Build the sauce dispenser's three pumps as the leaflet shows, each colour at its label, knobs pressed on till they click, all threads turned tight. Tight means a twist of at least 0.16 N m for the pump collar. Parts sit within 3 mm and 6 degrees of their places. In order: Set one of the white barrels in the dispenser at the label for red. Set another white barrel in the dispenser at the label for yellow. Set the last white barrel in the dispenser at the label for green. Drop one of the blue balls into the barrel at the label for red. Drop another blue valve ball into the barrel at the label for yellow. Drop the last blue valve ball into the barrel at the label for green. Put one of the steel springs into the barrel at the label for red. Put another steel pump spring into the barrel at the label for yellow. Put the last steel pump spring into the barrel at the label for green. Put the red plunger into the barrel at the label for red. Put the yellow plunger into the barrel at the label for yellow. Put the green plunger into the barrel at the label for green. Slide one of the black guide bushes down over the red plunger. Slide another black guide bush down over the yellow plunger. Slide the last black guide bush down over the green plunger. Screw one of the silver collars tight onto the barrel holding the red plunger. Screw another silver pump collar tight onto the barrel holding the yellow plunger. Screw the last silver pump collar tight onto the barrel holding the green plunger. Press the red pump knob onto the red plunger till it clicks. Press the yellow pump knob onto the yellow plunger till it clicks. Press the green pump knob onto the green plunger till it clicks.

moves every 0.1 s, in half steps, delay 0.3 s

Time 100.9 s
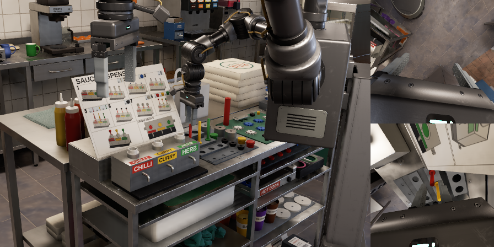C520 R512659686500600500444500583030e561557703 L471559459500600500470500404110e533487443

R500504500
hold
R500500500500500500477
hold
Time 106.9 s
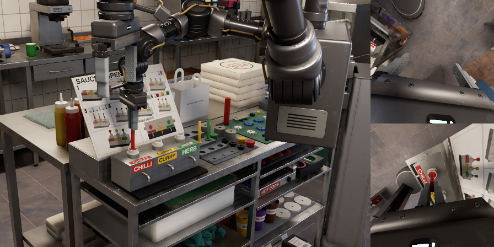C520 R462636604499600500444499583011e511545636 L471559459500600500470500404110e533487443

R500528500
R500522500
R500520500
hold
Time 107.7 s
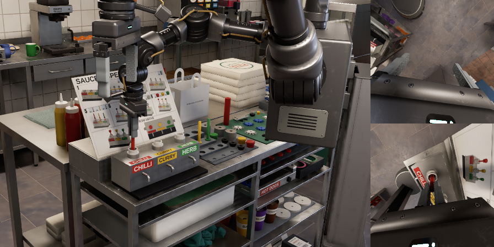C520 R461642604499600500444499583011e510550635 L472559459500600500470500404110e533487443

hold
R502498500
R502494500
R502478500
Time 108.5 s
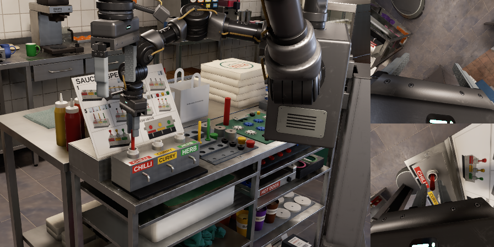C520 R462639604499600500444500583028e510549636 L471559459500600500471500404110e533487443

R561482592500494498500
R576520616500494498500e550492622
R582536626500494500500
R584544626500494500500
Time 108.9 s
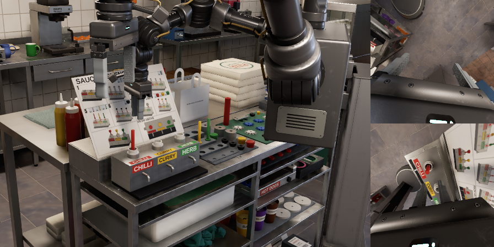C520 R467627612499600500443499582028e514538644 L471559459500600500470500404110e533487443

R584550624500494498500
R578546617500494498500
R574538607500494500500
R574534609500492500500
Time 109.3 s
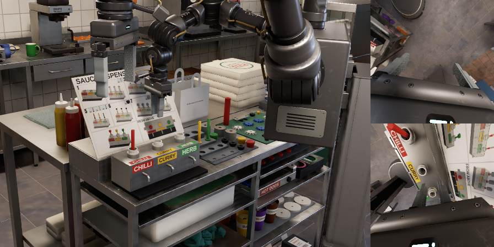C520 R482633636499600500440499580028e525539668 L471559460500600500470500404110e533487443

R578536617e587516580
R582544624500494498500e594522577
R582548624500494500500e603540575
R579544619500492500500e605542568
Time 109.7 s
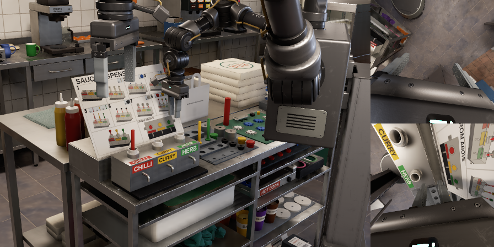C520 R497641658499600500436500577028e540543687 L471559459500600500471500404110e533487443

R575540612500494500503
R558528589500496500500
R545524567500496498500e561530528
R529514542
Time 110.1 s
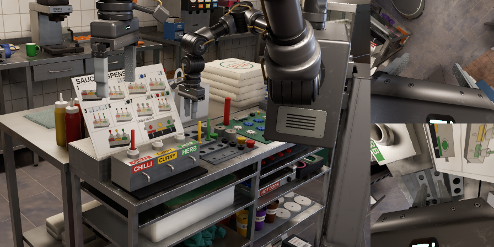C520 R513650682499600500433500574028e560550702 L471559460500600500470500404110e533487443

R518510527
hold
R503502503
R500500500
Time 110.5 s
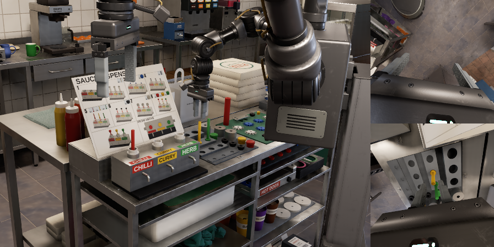C520 R521654694500600499431501572031e572555708 L471559459500600500470500404110e533487443

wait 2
R502514500
R502530500
R502542500
R502540500
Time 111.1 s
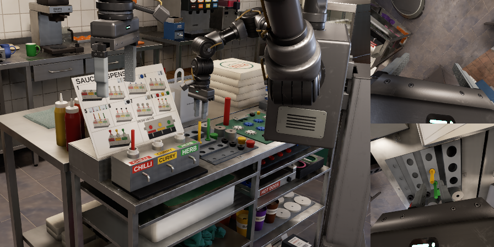C520 R522655695500600500431500572031e573556708 L471559459500600500470500404110e533487443

R500532498
R500524498
hold
R500504500
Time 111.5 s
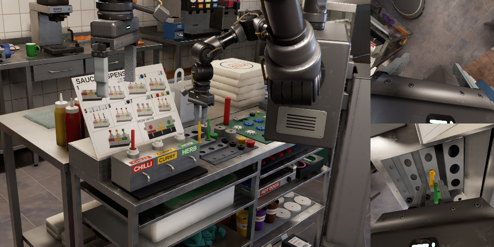C520 R522661695500600500431500573031e572559708 L471559459500600500470500404110e533487443

hold
R500500500502500500477
hold
hold
hold
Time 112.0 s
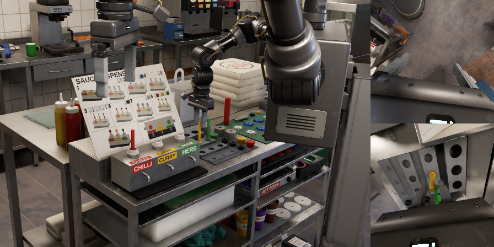C520 R522664695500600500431500573031e571561707 L471559459500600500470500404110e533487443

hold
hold
hold
R500500500500500500496
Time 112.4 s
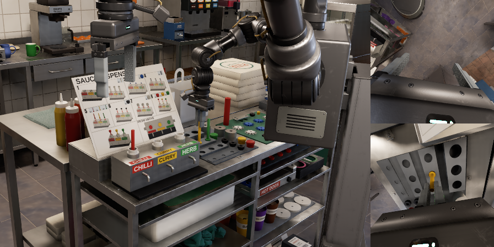C520 R522665695500600501431500573011e571561707 L471559459500600500470500404110e533487443

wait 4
R502482500
R500462498
R494432490
R487412476
R470406447
R453414416498500500500e450448477
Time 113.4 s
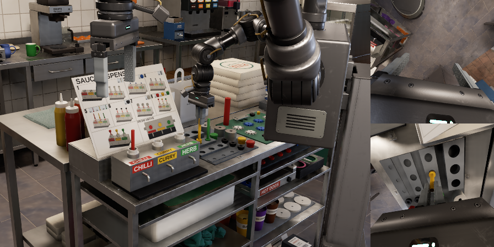C520 R522660695500600500431500572010e572559708 L471559460500600500470500404110e533487443

R443430399
R438440394
R437452389
R434456384e402458432
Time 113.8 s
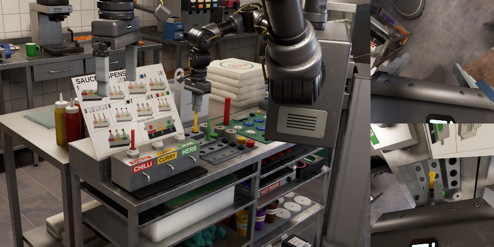C520 R516643683499600500431500573010e569551706 L471559460500600500471500404110e533487443

R438456385e407446425
R439450390e418448424
R435442382e420458416
R430440377e420450399
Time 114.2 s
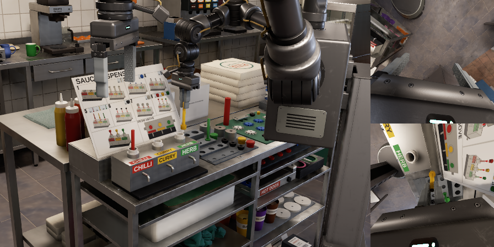C520 R503633662500600500431500573010e552543696 L471559460500600500471500404110e533487443

R436450385e431448398
R446468404e444464410
R459486426
R470496449
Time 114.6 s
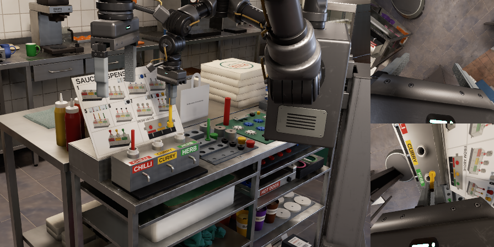C520 R490622639500600500431500573010e536533679 L471559459500600500470500404110e533487443

R484506473
R494512490
R500510500
hold
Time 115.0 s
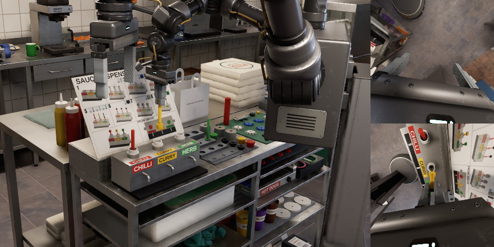C520 R483619625500600500431500573010e526529664 L471559459500600500470500404110e533487443

hold
R500500498
hold
hold
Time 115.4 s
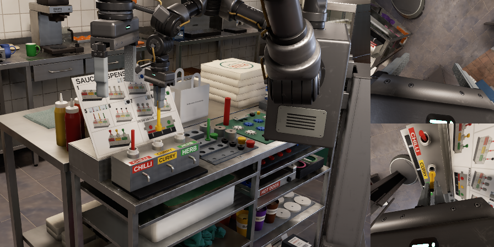C520 R482621624500600500431500573010e525530663 L471559460500600500470500404110e533487443

hold
R500514500
R499530498502500499500
R497544497
R497548497
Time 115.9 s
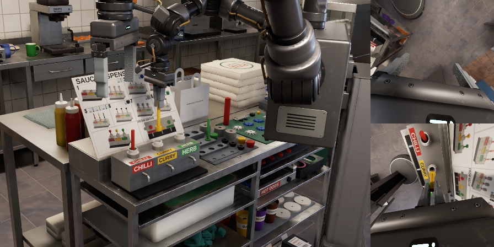C520 R482621624500600500431500573010e525530663 L471559459500600500470500404110e533487443

R498546500
R500540500
R502528500
R502520500
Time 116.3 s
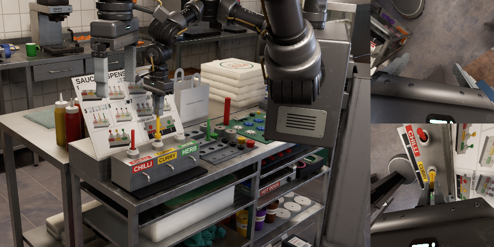C520 R482630624501600501431500573010e523535662 L471559459500600500470500404110e533487443

hold
hold
hold
hold
